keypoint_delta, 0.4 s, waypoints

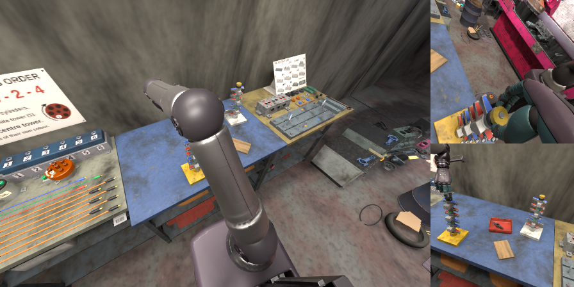R -108 489 479, 0 100 0, 91 -1 -42, 25, tips 14 26 124, 24 66 125, 6 66 125, -10 43 56, -22 42 51. Base. Head -19 48. Camera 1638, 0 75 66, 100 0 0

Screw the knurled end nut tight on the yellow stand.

R500500501515499495487499504t511518495i499492498m500491496r500500500l500500500 E500500
